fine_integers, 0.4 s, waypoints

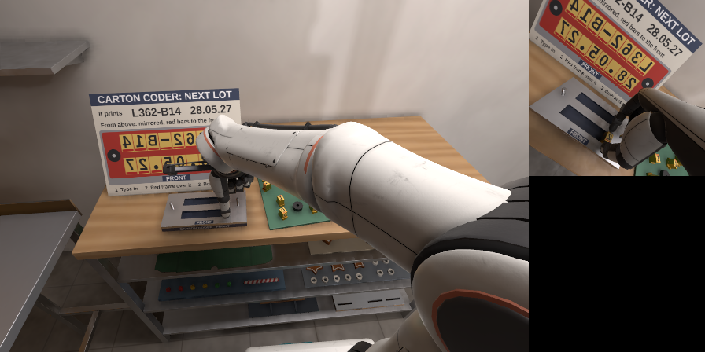R 501 220 48, -13 -2 -99, 99 5 -13, 17, tips 29 33 177, 30 80 178, 9 62 105, -14 57 94, -31 56 87. Base. Camera 23 152 593, 73 -5 -68, -7 -100 0
50077,22014,4753,-21027,-22195,1501,1704,2927,3275,17693,3018,8025,17765,857,6191,10540,-1380,5693,9396,-3104,5566,8725,0,0,0

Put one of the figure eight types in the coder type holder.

51168,20235,8278,-20215,-23053,1501,1667,2924,3316,17690,3020,8070,17756,853,6121,10569,-1379,5694,9378,-3116,5537,8696,-8,3,0
